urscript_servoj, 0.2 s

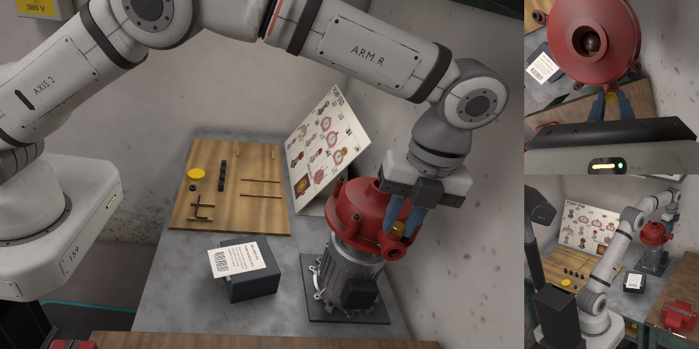R joints 4 46 59 0 75 -84, 739 -43 297, 0 0 -100, 99 -17 0, 22. Torso joints 476. Base. Camera 507 -429 637, 1 82 -58, 99 7 11
servoj([0.0646, 0.7993, 1.0292, 0.0034, 1.3133, -1.4700])
rq_move(205)
set_torso([0.476])
set_base([0.000, 0.000, 0.0000])

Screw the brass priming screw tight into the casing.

servoj([0.0626, 0.8053, 1.0168, 0.0030, 1.3235, -0.9714])
rq_move(255)
